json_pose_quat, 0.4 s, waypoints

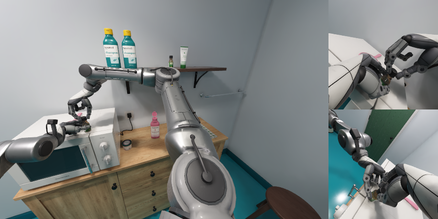R 683 -365 1156, 0 0 -100, 64 77 0, 16, tips 16 34 134, 26 66 135, 7 67 135, -11 44 68. L 684 -361 1107, -8 -94 -33, -100 9 0, 25, tips 15 -30 134, 26 -71 135, 6 -72 135, -11 -46 61. Camera 95 -87 1424, 39 -83 -41, -91 -43 0
{"right": {"position": [0.683, -0.365, 1.156], "rotation": [0.001, 0.342, 0.940, 0.001], "gripper": 0.016, "thumb": [0.016, 0.034, 0.134], "index": [0.026, 0.066, 0.135], "middle": [0.007, 0.067, 0.135], "ring": [-0.011, 0.044, 0.068]}, "left": {"position": [0.684, -0.361, 1.107], "rotation": [0.426, 0.552, -0.601, 0.389], "gripper": 0.025, "thumb": [0.015, -0.030, 0.134], "index": [0.026, -0.071, 0.135], "middle": [0.006, -0.072, 0.135], "ring": [-0.011, -0.046, 0.061]}}

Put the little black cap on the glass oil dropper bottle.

{"right": {"position": [0.683, -0.365, 1.155], "rotation": [0.000, 0.456, 0.890, 0.001], "gripper": 0.000, "thumb": [0.017, 0.054, 0.127], "index": [0.023, 0.055, 0.131], "middle": [0.006, 0.058, 0.131], "ring": [-0.011, 0.045, 0.064]}, "left": {"position": [0.684, -0.361, 1.106], "rotation": [0.426, 0.553, -0.601, 0.389], "gripper": 0.010, "thumb": [0.017, -0.059, 0.124], "index": [0.024, -0.057, 0.131], "middle": [0.006, -0.059, 0.130], "ring": [-0.011, -0.047, 0.060]}}
